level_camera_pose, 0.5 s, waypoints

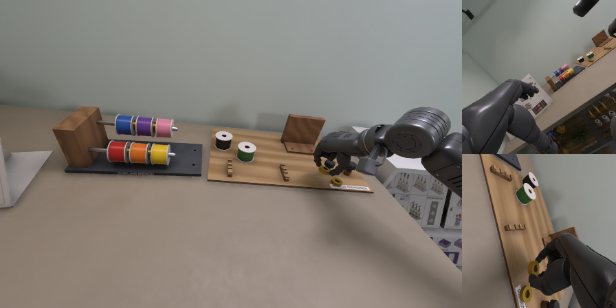R 303 312 413, 21 95 24, -64 -6 77, 15, tips 15 25 124, 16 65 126, 7 44 66, -10 41 59, -21 41 53. L -323 105 -181, 2 87 50, -3 50 -87, 96, tips 15 12 123, 21 -106 124, 4 -106 125, -13 -107 122, -28 -104 102. Base. Head -24 20. Camera 1172, 8 59 81, 99 -13 0
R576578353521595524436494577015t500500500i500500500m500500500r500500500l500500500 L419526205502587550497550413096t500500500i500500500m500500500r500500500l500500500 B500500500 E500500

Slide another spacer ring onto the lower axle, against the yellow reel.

R542578354473596501458487590000t500505499i501494499l501499501
